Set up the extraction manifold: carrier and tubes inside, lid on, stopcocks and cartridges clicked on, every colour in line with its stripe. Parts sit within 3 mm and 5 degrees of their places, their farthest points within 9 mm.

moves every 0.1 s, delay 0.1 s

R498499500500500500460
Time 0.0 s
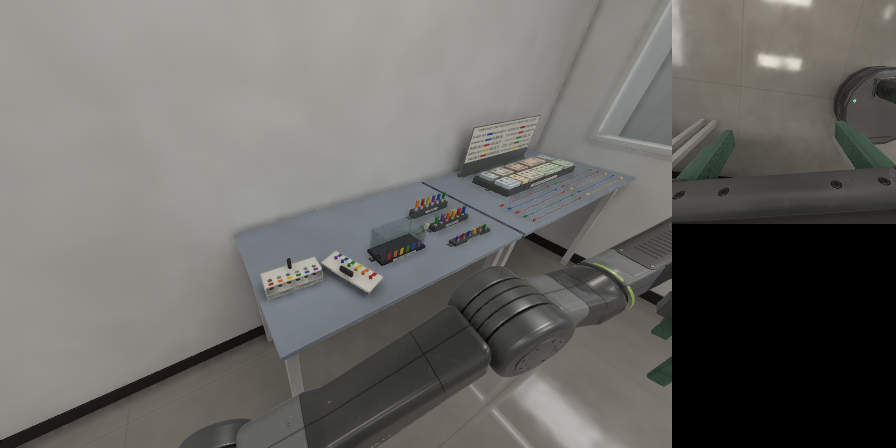C534 R643617313500600500426500433110e552573301

R493499503500500500460
R484499508500501500460
R471498516
R460501523500501499500
R452503527500502500460
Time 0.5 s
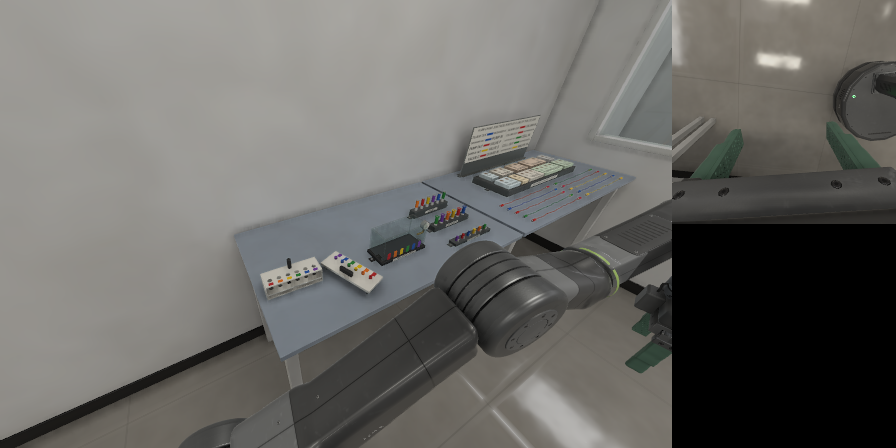C534 R635617318500600500425500434080e546563302

R450503528500502500474
R450504528500502500500
R450505528500502500500
R450505528500502500500
R450505528500502500500
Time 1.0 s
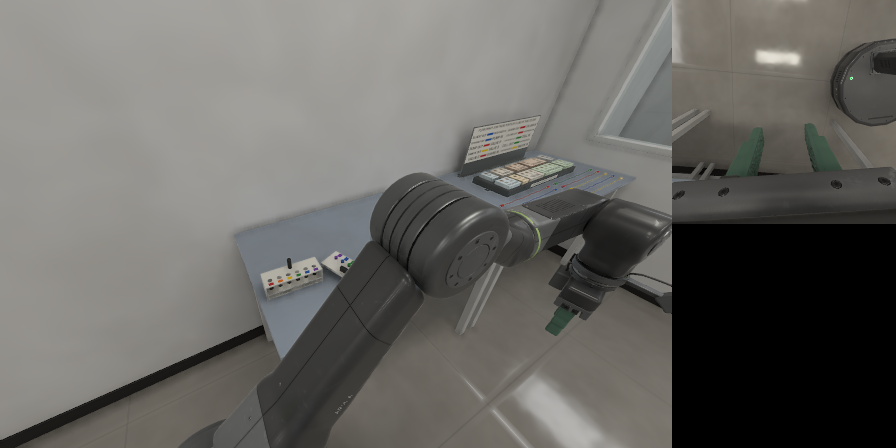C534 R610620332500600500423500437044e525542304

R450505528500502501500
R450505528500502501500
R450505529500503500500
R450505529
R450505528500502500500
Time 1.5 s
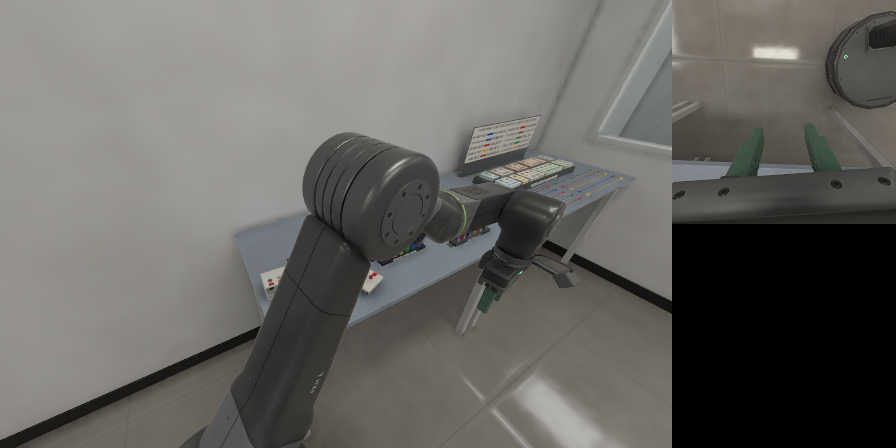C534 R584623347501600500420500440044e508533307

R451505528500502501500
R451505528500502501500
R451506528500502500500
R450506528500502500500
R450506528501502500500
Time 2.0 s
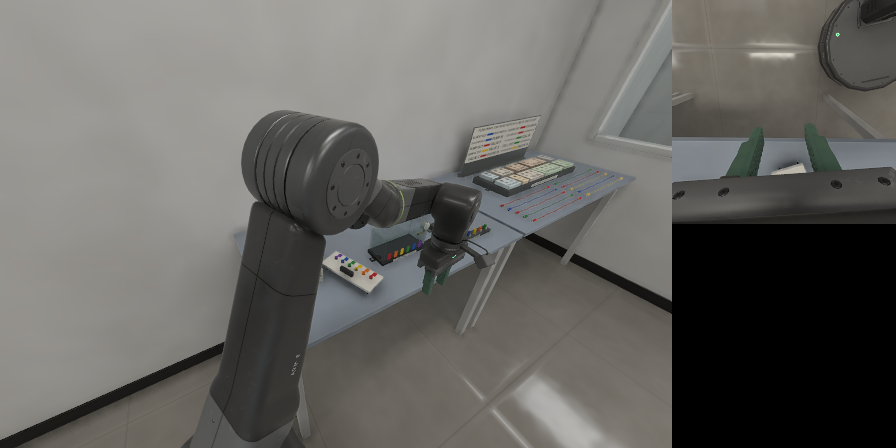C534 R558626362500600499418500443044e494528309

R451506528501502500500
R451506528500502500500
R451506528500502501500
R451506528500502501500
R451506528501502500500
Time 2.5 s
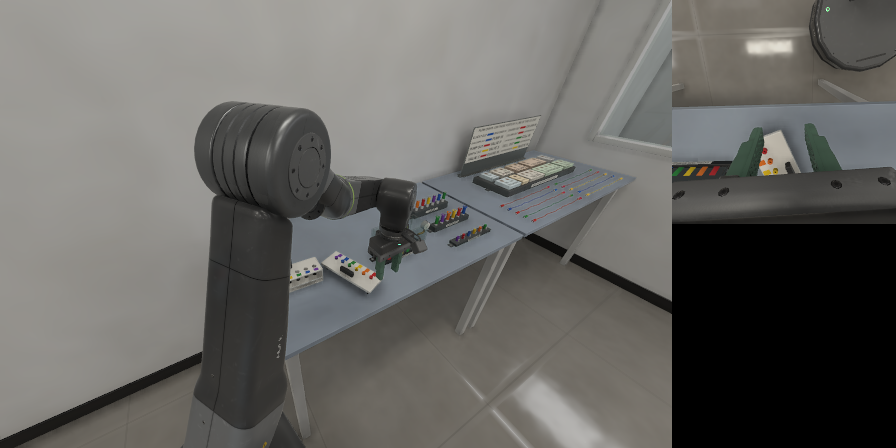C534 R532630377500600499416500446044e483526313

R451507528501502500500
R451506528500502501500
R451506528500502501500
R451507528500502500500
R451507527501502500500
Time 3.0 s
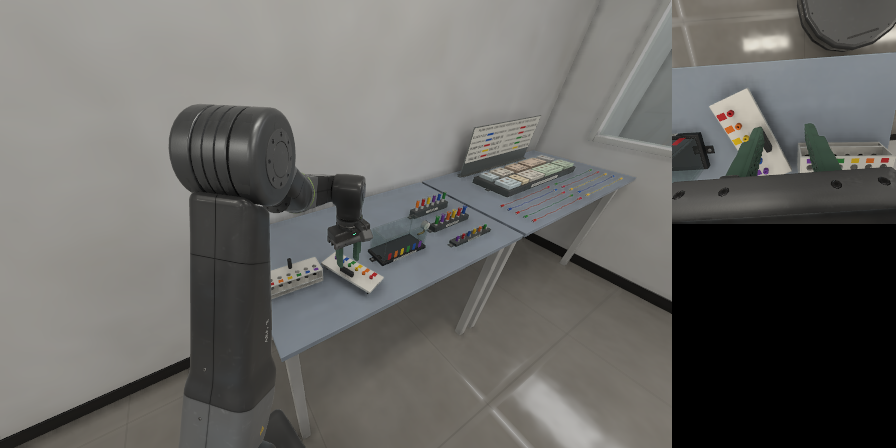C534 R506633393500600499414500449044e474528319

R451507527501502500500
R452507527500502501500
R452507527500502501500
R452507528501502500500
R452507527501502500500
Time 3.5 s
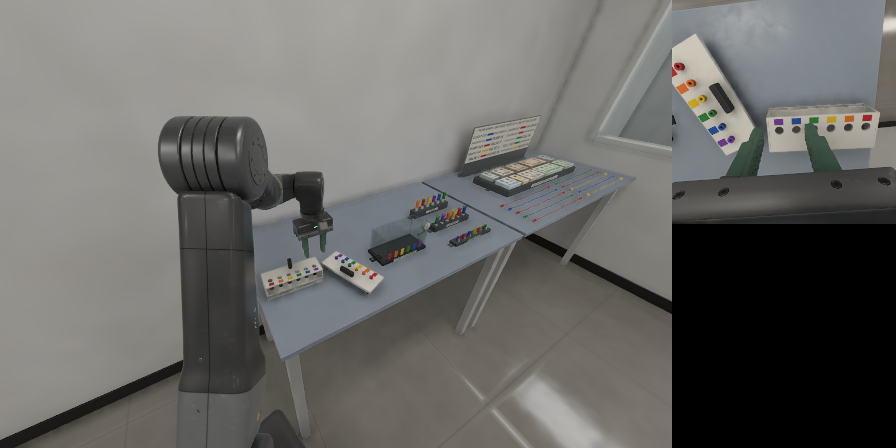C534 R481638407500600499412500453044e464532328

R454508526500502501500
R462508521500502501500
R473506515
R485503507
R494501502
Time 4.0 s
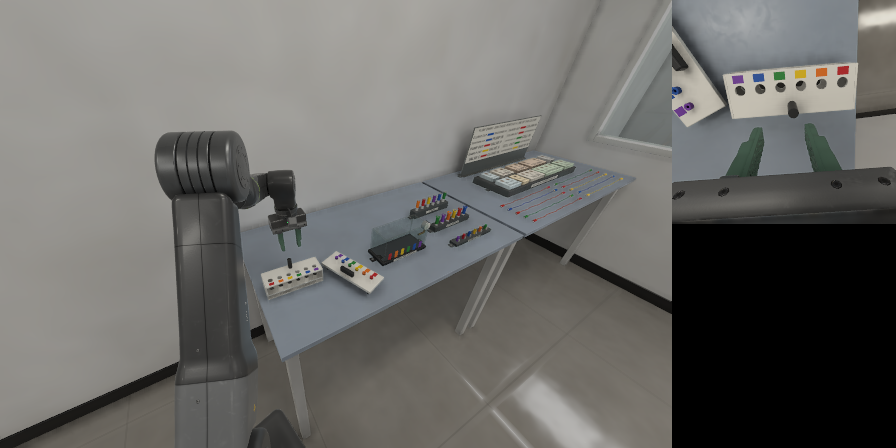C534 R461642419500600499410500455044e455539337

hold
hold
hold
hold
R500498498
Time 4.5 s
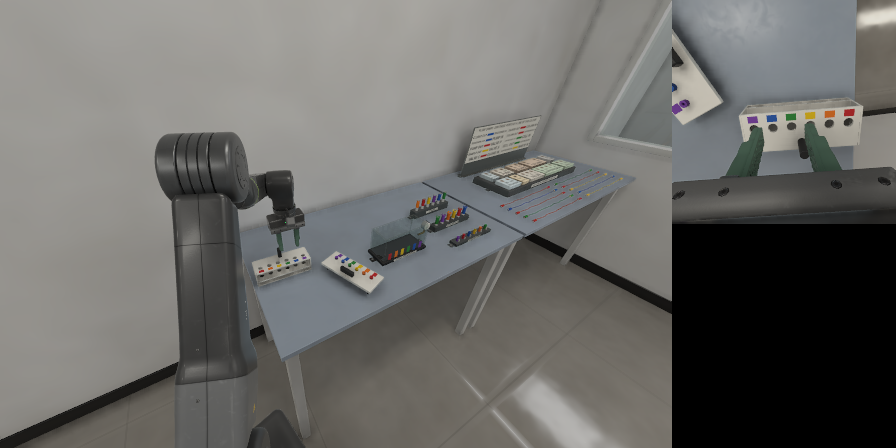C534 R461642419500600500411500455044e454539338

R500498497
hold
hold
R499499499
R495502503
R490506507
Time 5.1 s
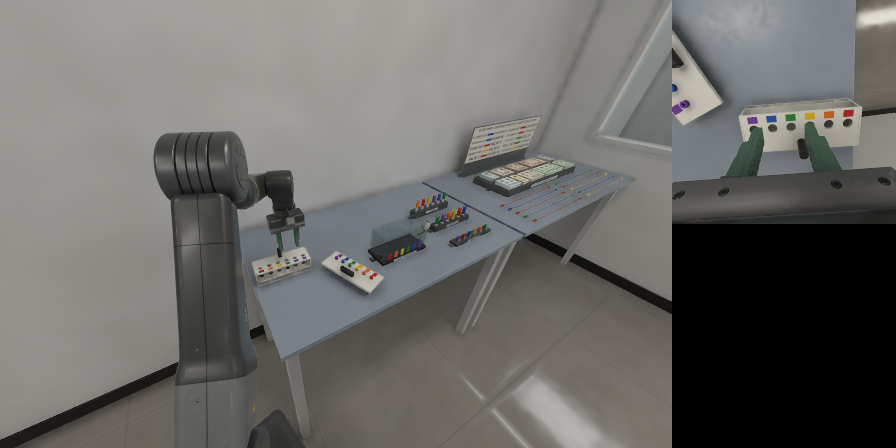C534 R461642419500600500411500455044e454539338

R486510511
R483511514
R481512515
R482512514501501500500
R485510511
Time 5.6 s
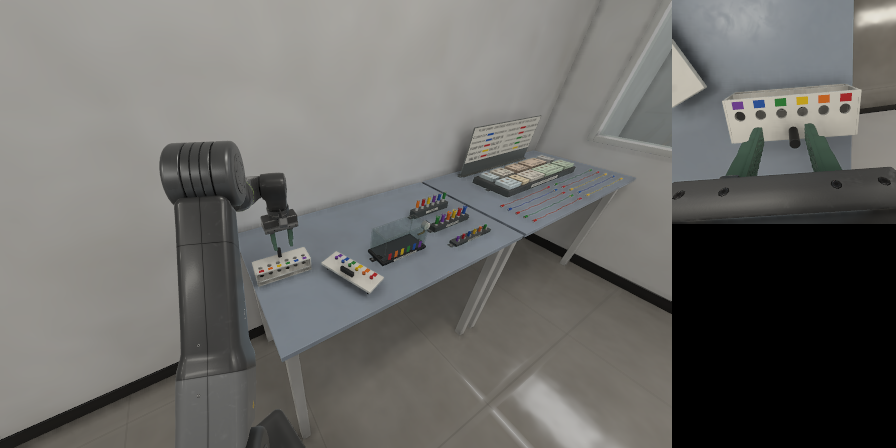C534 R453647426500600499411500455044e450545344

R489506509
R494503504500500500500
hold
hold
hold
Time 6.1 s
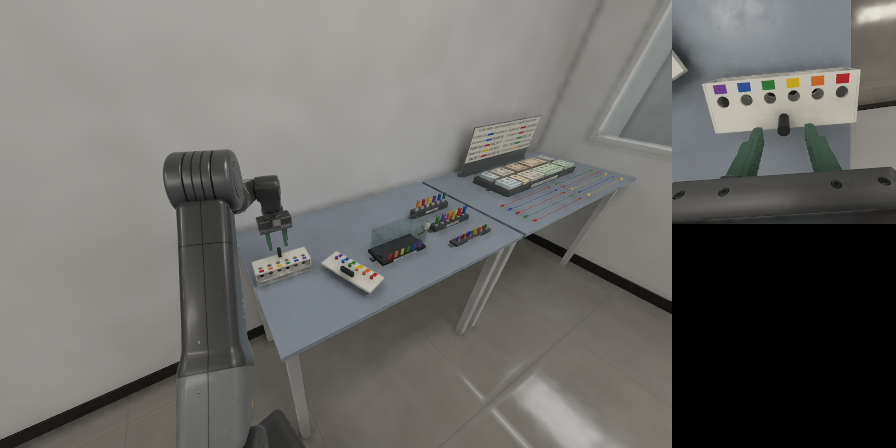C534 R448651430500600500410500456044e447549348

R500505499
R500510499
R500515498
R501516498
R501514498
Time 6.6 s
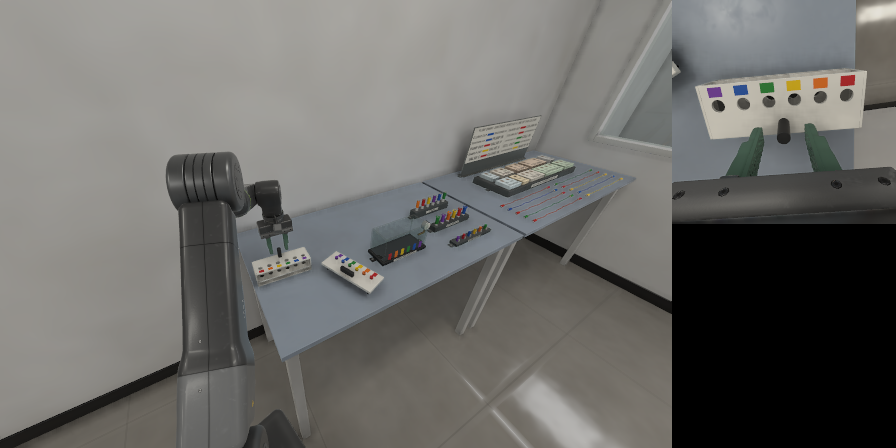C534 R448656430500600500410500456044e447550349

R500511499
R500506499
hold
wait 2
R500499498500500500460
R500499498500500500460
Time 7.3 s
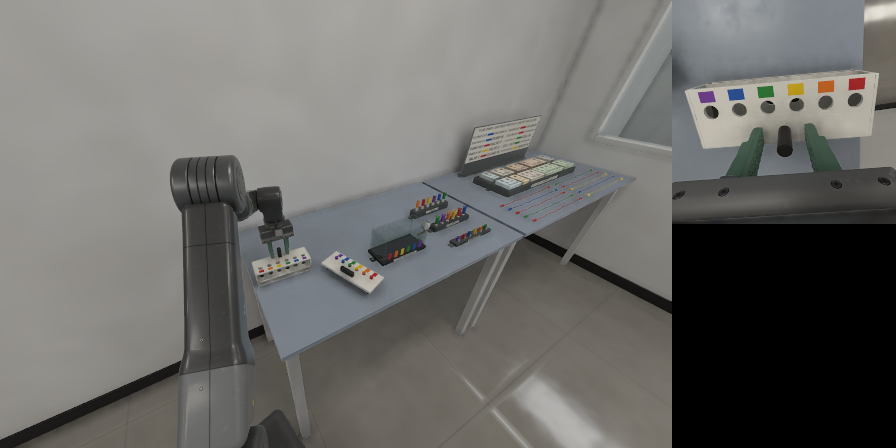C534 R448660430500600500410500456044e447552351

R500499499500500500460
hold
R500499499500500500461
hold
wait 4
R499489499
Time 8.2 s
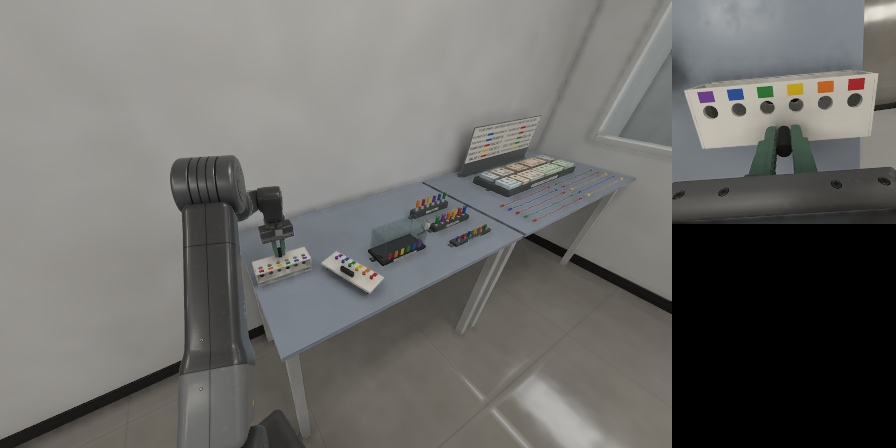C534 R448660430500600500410500456014e447552351

R499477499
R500461498501501500500
R500450499501502500500
R500444499500503500500
R500444499500504500500
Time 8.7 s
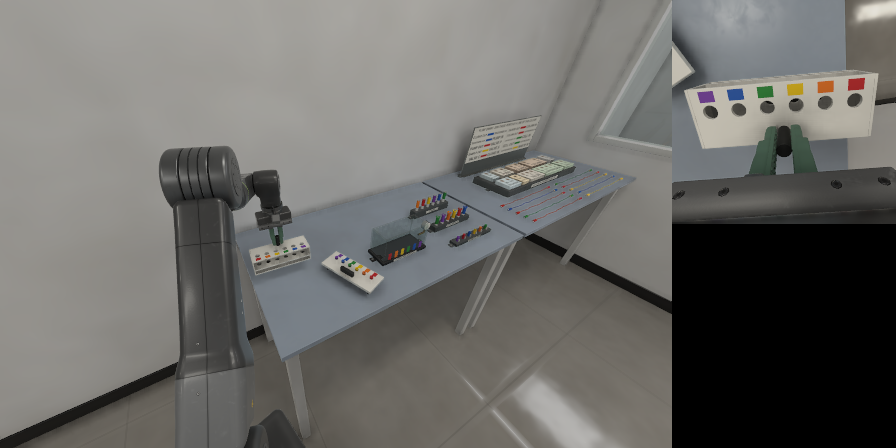C534 R448643430500600500409500458014e448547346

R500448499500504500500
R500454499500503500500
R500469499500502500500
R500482498500502500500
R500492498
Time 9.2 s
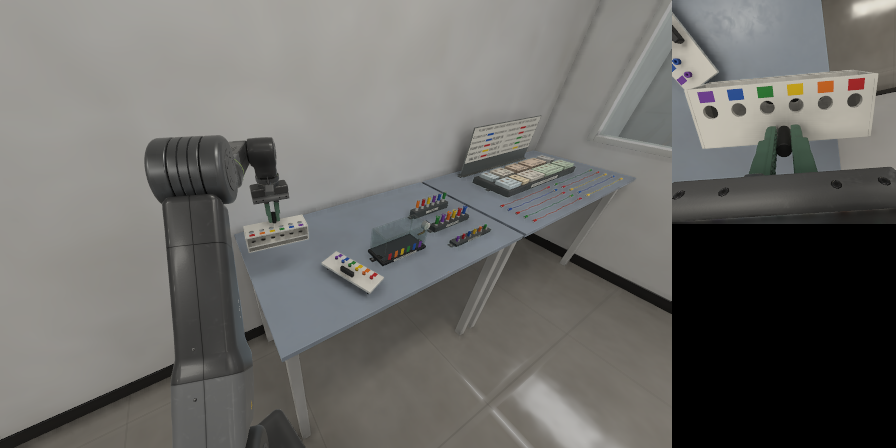C534 R448621430500600500407500463014e449541339

hold
R500499499
hold
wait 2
B500499500
B498495501
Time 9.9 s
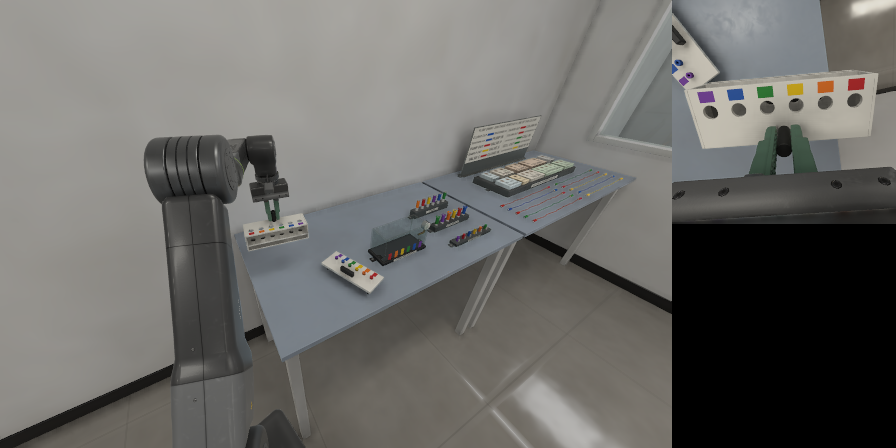C534 R448620430500600500407500464014e449541339

B496490502
B494484503
B492479504
B491474506
B489469507
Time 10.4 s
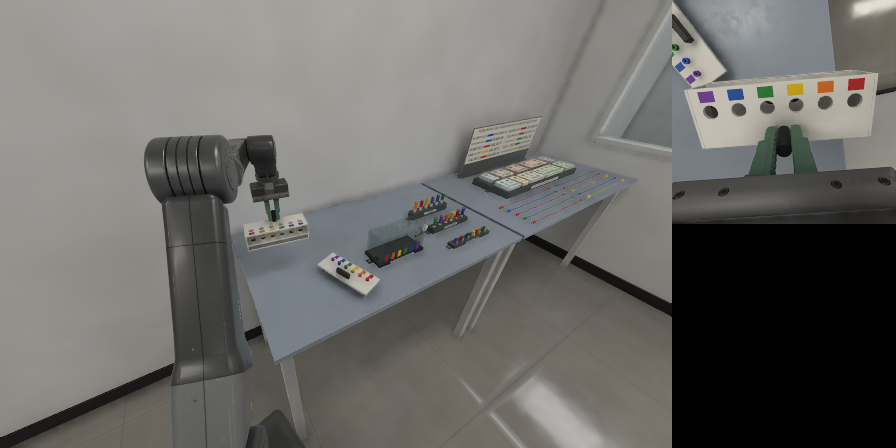C534 R449620430500600500407500464014e450541339

B487464508
B485460508
B484456509
B482452510
B481447512
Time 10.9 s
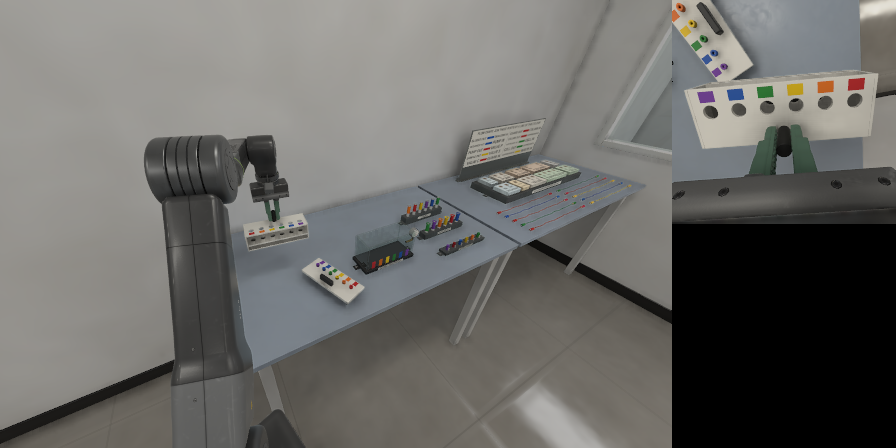C534 R449620430500600500407500464014e450541339

B480444512
B479441513
B477438513
B476435514
B476433514
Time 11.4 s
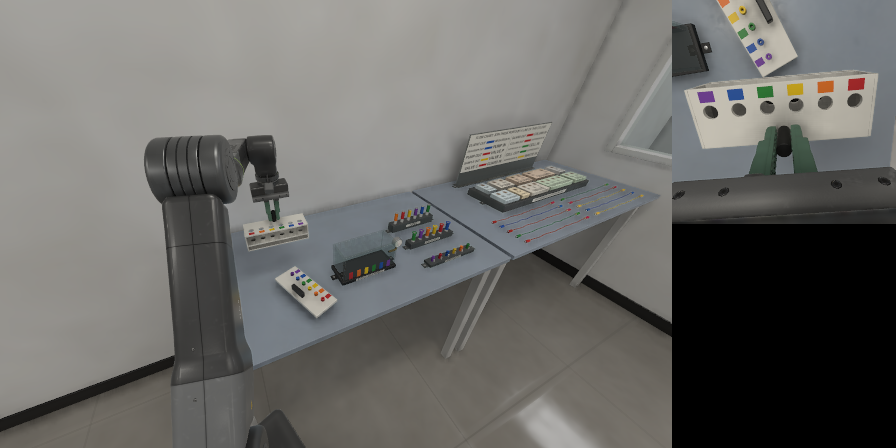C534 R449620430500600500407500464014e450541339

B476431515
B475430515
B474429515
B474429515
B474429515
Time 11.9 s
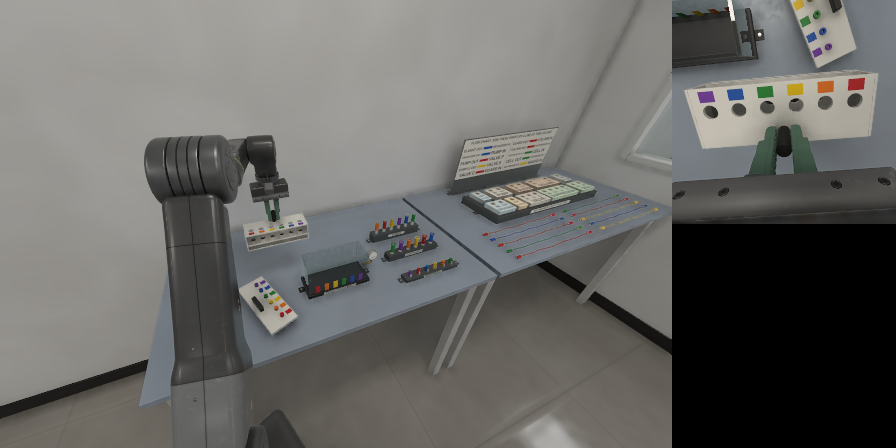C534 R448620430500600500407500464014e449541339

B475429515
B475429515
B475430515
B475432514
B476434514
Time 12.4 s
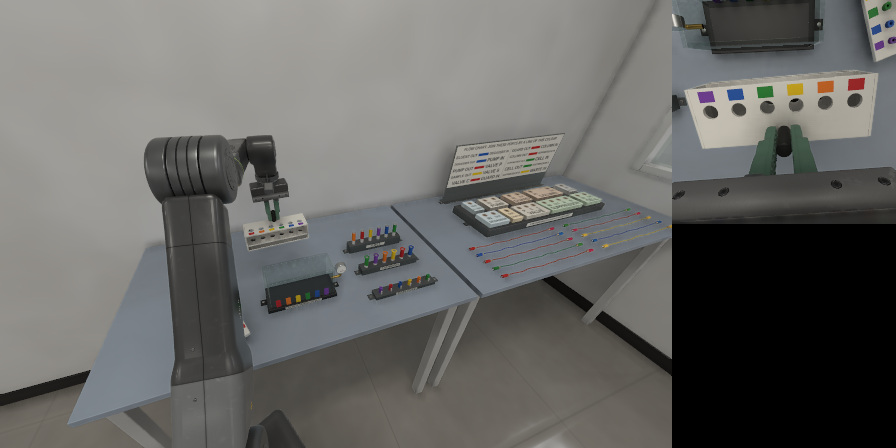C534 R448620430500600500407500464014e449541339

B477436514
B478439513
B479442512
B480445512
B482449511
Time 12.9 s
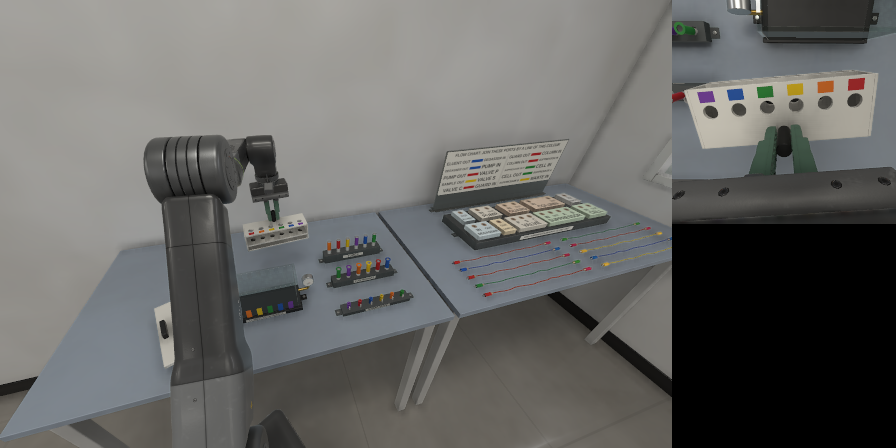C534 R448620430500600500407500464014e449541339

B483453510
B484457509
B486461508
B488466507
B489471506
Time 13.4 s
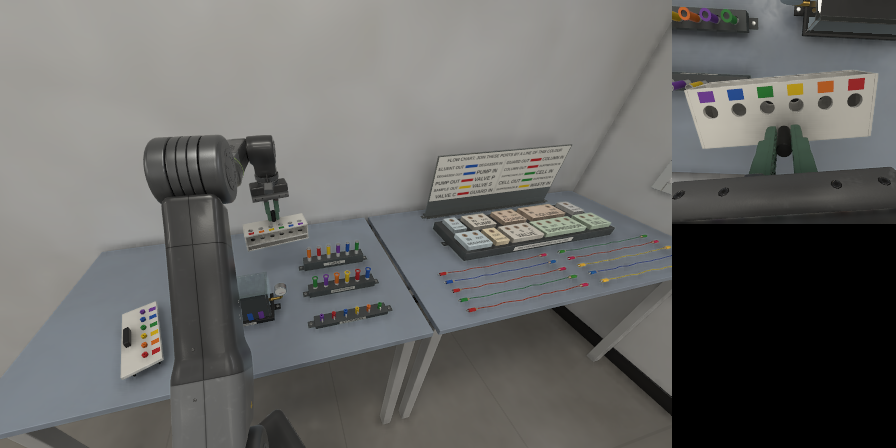C534 R448620430500600500407500464014e449541339

B491476506
B493481504
B495486503
B497492502
hold
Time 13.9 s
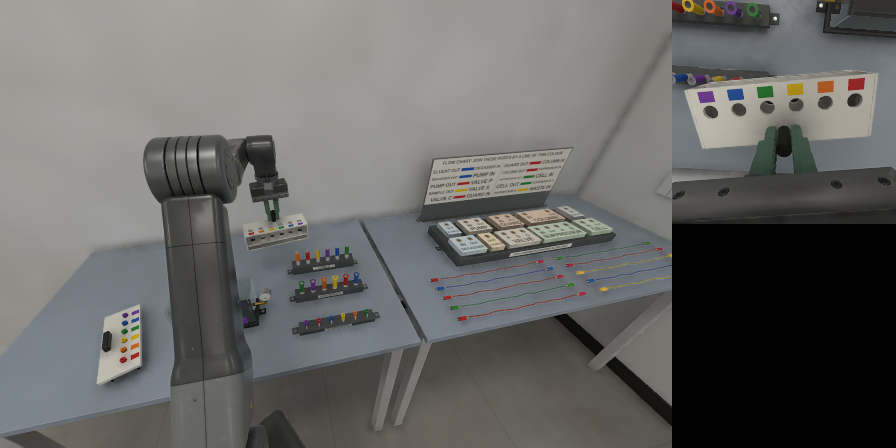C534 R448620429500600500407500464014e449541339

hold
hold
hold
R501497499
R500490498
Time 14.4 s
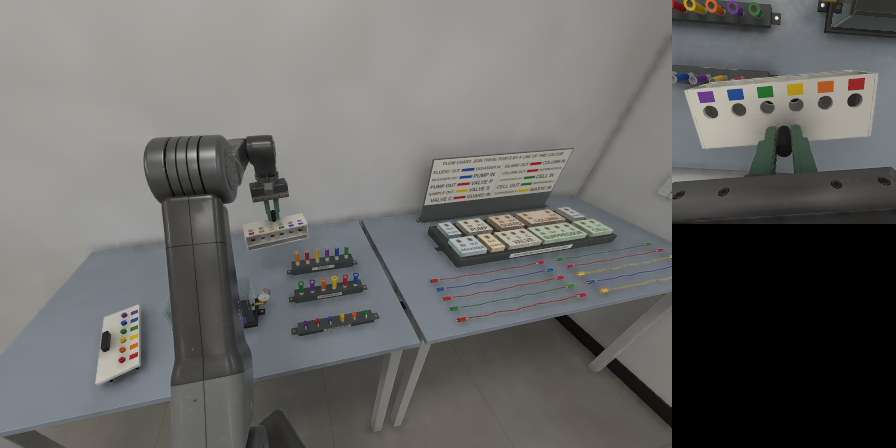C534 R448620430500600500407500464014e449541339

R499483497
R496483493
R491490487500501500500
R482496474500502500500
R474501462500503500500
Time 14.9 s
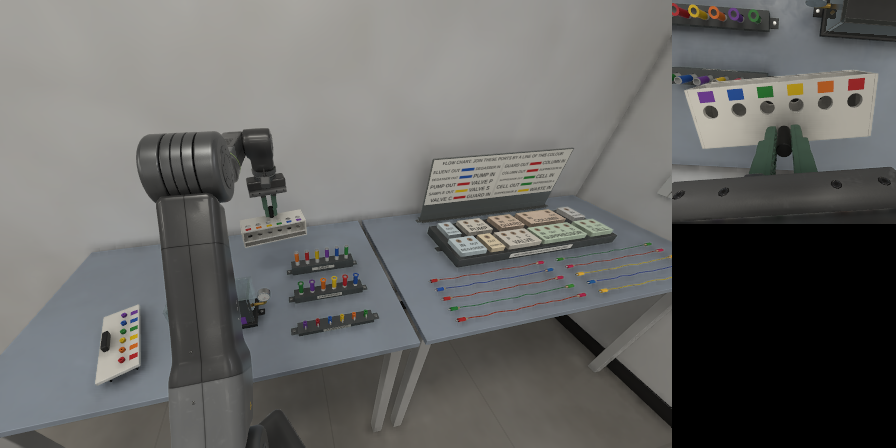C534 R447615427500600500407500464014e449538336

R470503455500504500500
R468505453500504500500
R467506453500504500500
R467507452499504500500
R467508452499504500500
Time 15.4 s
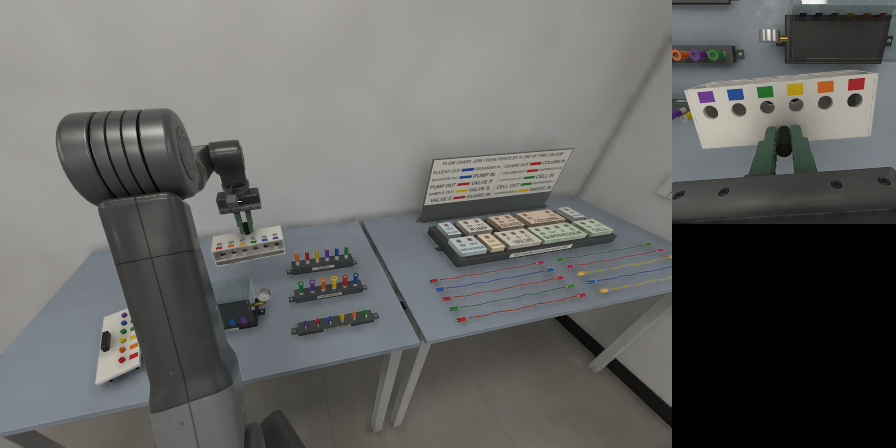C534 R431618405500600501404500471014e445528319

R468509453500503500500
R469509454500503500500
R471509457499504501500
R478509467
R485507478500501500500
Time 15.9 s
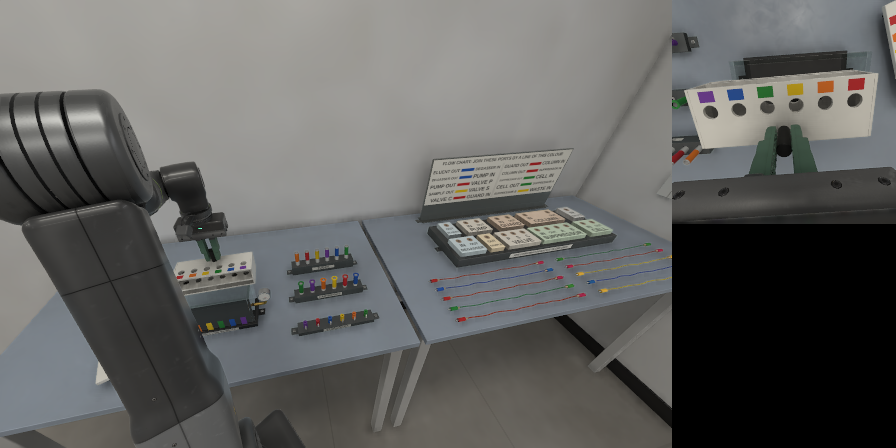C534 R414623382500600500403500478014e443523304

R493504489500501500500
hold
hold
hold
hold
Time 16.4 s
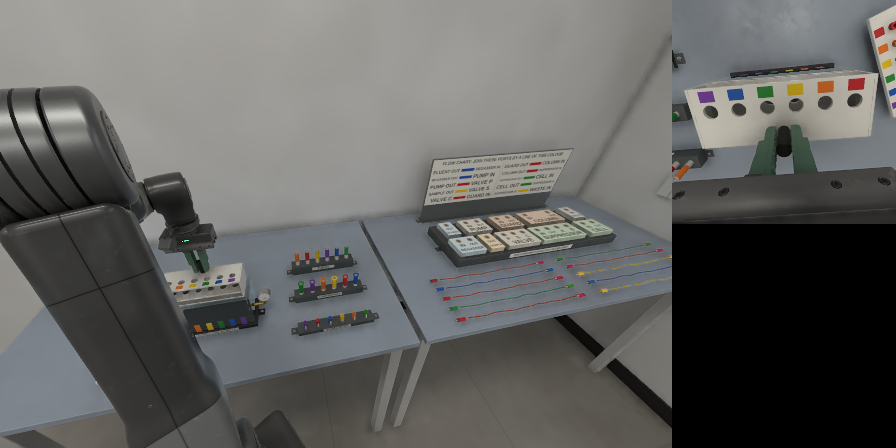C534 R410626376500600500402500479014e442522301

hold
R499502504
R498506507500499500500
R499509506
R500510502
R500516499
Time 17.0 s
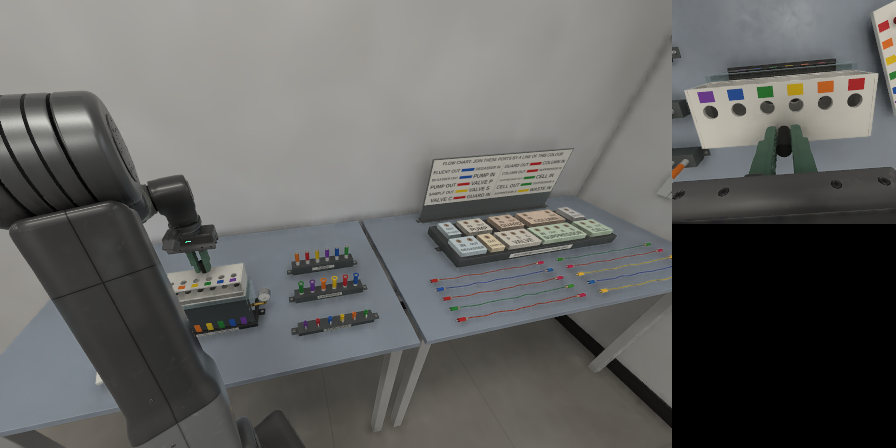C534 R410629378500600500402500478014e441523304

R500524498
R500531499
R501535499
R501536499
R501534498
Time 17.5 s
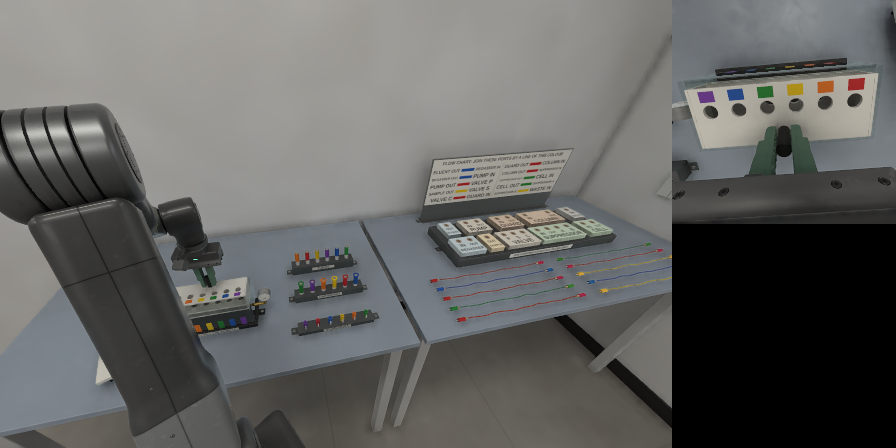C534 R410645378500600500402500478014e436527310

R501525499
R501515499
R500508499
R500506499
R500503499
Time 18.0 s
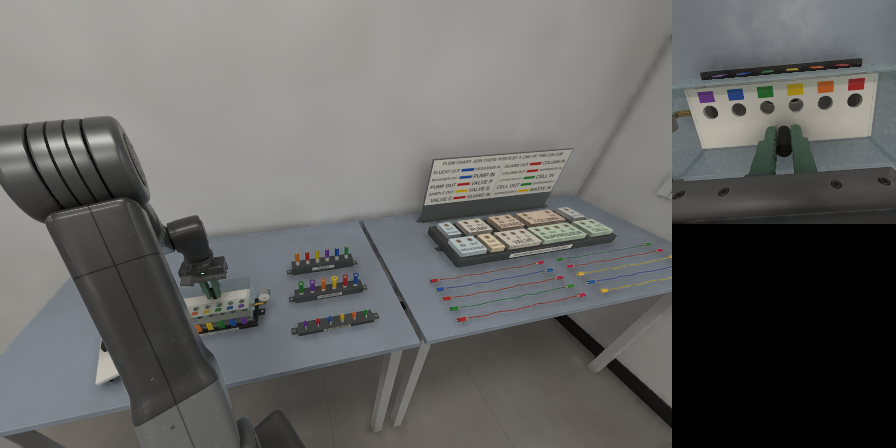C534 R410656378500600500402500478014e432531317

R500501499
hold
hold
R500499499500500500500
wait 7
R501499499500500500512
hold
hold
hold
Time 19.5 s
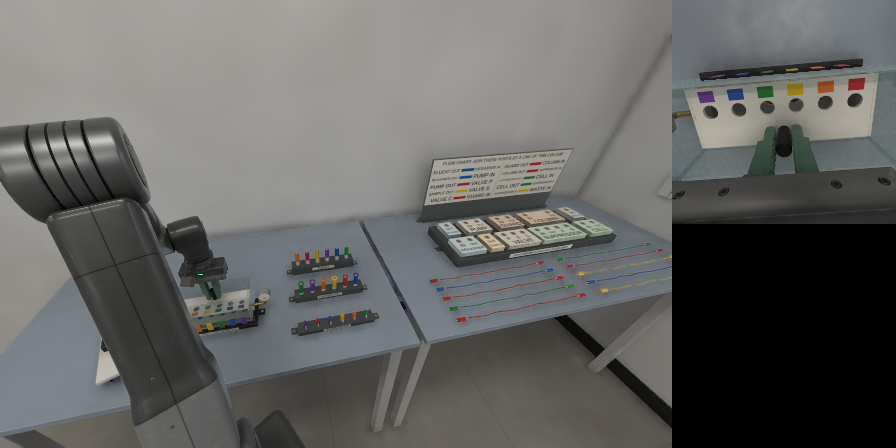C534 R410656378500600500402500478026e431531317

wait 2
R500491499
R500481499
R501473499
R503470501
R513475509500498500500
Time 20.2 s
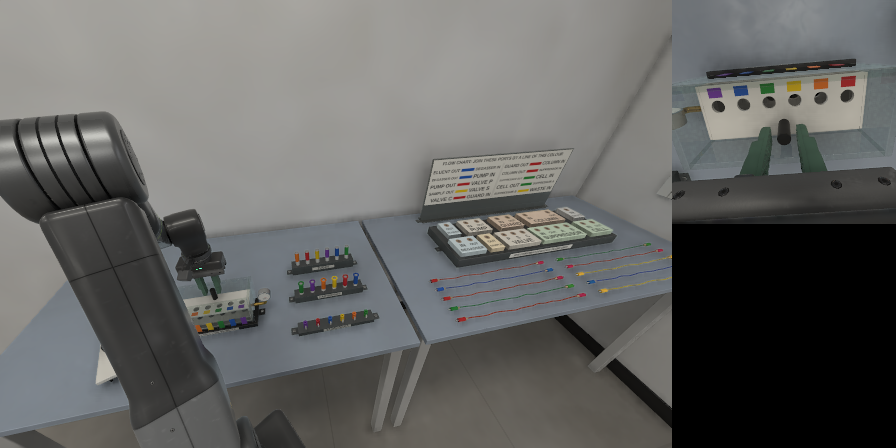C534 R410649378500600500402500478026e434529314

R524483518500496500500
R535492526500494500500
R541497531500493500495
R544501533500493500500
R545502533501492500500
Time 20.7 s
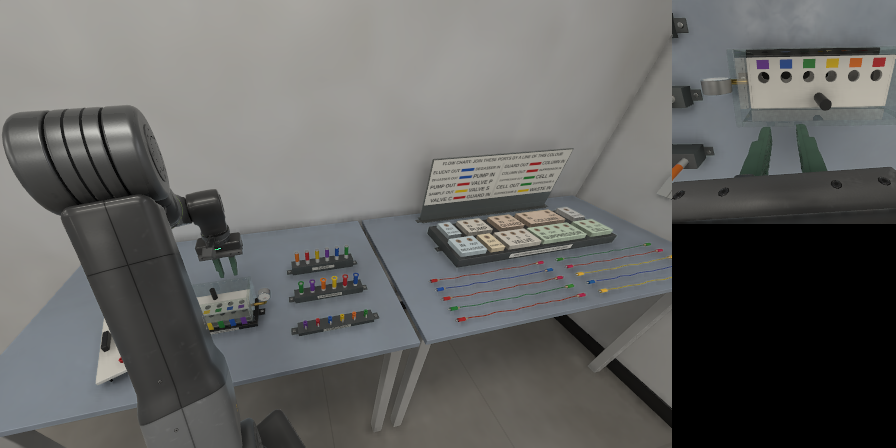C534 R423642389500600500404500471026e441528316

R545504533501492500500
R544505532501493499500
R544506532500493499500
R543506532500492499500
R543507533501492500500
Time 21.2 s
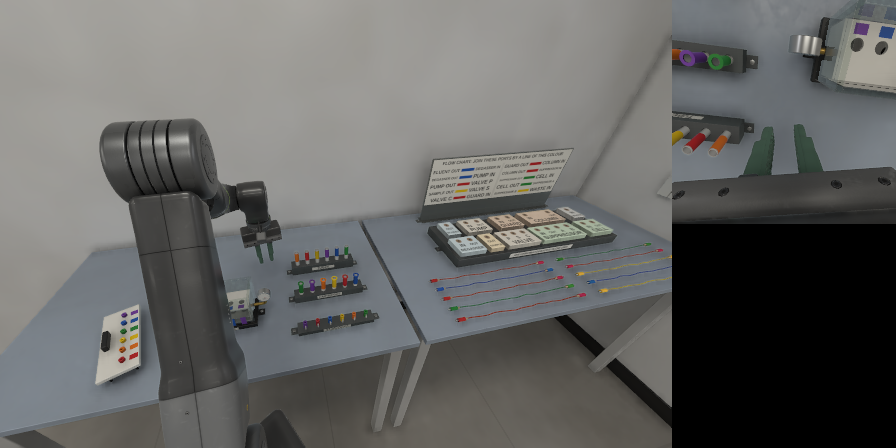C534 R447644407500600500409500458021e448534330

R543508532501493500500
R542508531500493500500
R539509528500493499500
R530509521501495499500
R519507513501497500500
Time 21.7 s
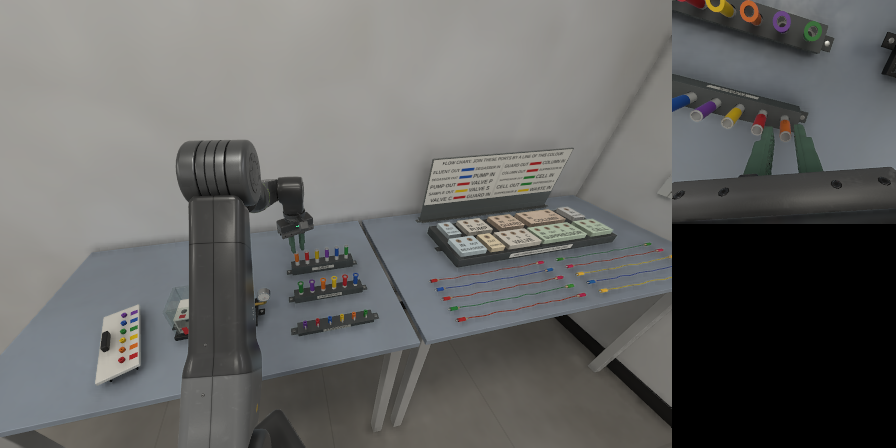C534 R469649424500600499416499445021e458544344

R509503506
hold
hold
hold
hold
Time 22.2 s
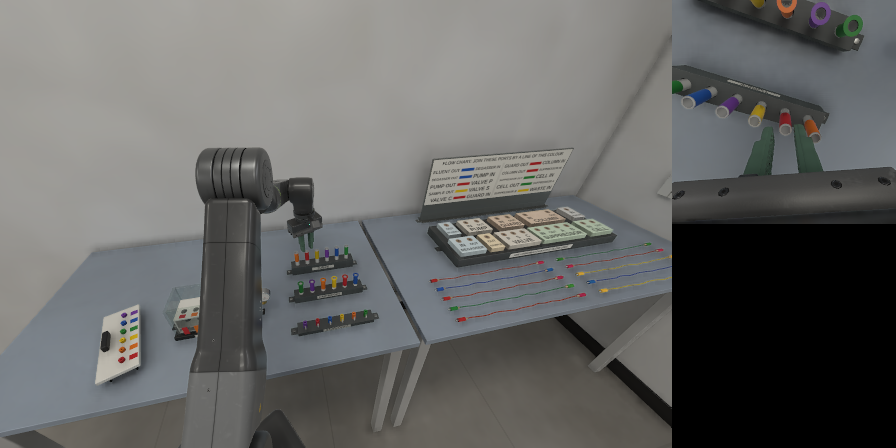C534 R474651428500600500418500443021e460547348

R499505499
R498511499
R499514499500500499500
R499513499
R500508499
hold
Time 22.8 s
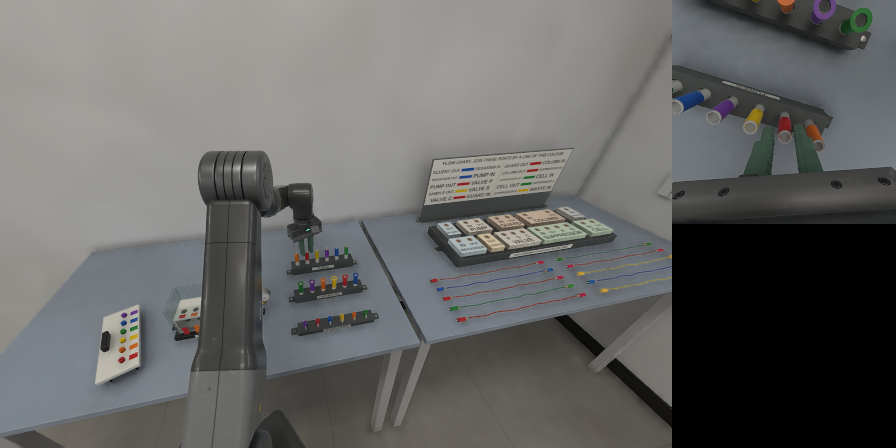C534 R474657428500600500418500443021e460550350

hold
R499498498500500500487
hold
R500499499
hold
